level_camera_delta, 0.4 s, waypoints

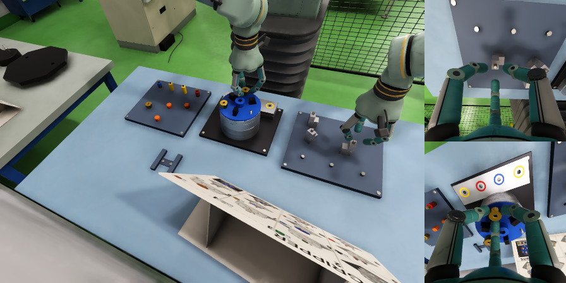R 58 467 556, 1 100 1, 28 1 -96, 25, tips 0 -20 146, 18 10 146, -18 10 147. L 347 506 377, 0 100 0, -99 0 -15, 31, tips 0 24 146, 21 -12 146, -20 -12 146. Base. Camera 590, -8 79 60, 99 10 0

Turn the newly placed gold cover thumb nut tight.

R500501500500528500479t500520489i475486484m525485484 L500500500500500500501t500500500i499500500m500500500 B500499500
